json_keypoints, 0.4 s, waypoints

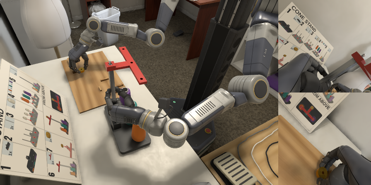R 611 -319 52, 0 0 -100, 100 -3 0, 22, tips 15 26 124, 24 62 125, 7 63 125, -10 40 61, -21 40 55. L 643 68 231, -25 -97 0, -97 25 1, 1, tips 16 -36 124, 16 -58 125, 7 -45 63, -10 -43 56, -22 -42 51. Base. Camera 843 442 663, -44 -53 -72, -79 61 3
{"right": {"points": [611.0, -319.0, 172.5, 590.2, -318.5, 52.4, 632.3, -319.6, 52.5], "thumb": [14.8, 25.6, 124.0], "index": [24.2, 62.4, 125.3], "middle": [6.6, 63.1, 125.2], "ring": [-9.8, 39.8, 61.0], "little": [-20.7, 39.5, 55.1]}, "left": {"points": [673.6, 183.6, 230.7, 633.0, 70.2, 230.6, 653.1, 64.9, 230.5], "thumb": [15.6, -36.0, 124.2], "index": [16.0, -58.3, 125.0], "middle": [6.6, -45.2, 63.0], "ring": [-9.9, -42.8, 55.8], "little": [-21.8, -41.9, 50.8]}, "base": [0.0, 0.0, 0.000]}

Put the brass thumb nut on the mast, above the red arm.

{"right": {"points": [616.0, -272.9, 252.9, 602.0, -274.6, 133.0, 628.5, -271.7, 132.8], "thumb": [16.7, 45.0, 118.7], "index": [22.2, 52.8, 122.3], "middle": [5.5, 54.5, 121.7], "ring": [-9.7, 40.7, 57.3], "little": [-21.0, 40.1, 52.5]}, "left": {"points": [673.7, 184.0, 226.7, 633.7, 70.4, 226.1, 653.0, 65.3, 225.9], "thumb": [11.9, -64.9, 110.3], "index": [21.9, -28.3, 109.0], "middle": [6.5, -44.7, 63.2], "ring": [-10.2, -42.2, 56.1], "little": [-21.4, -41.9, 50.7]}, "base": [-0.1, -0.1, 0.000]}
